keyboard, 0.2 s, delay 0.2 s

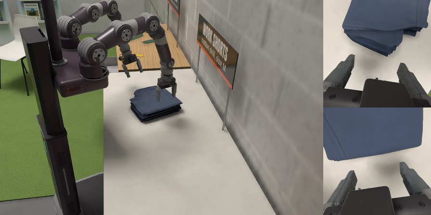R 46 905 1523, 0 100 0, 87 0 49, 94. L -161 909 1832, 38 84 -39, -79 8 -61, 94. Base. Camera 1857, 1 54 84, 100 -2 0

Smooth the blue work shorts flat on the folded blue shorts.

R> a7 r11 s20 L> a10 r12 w2
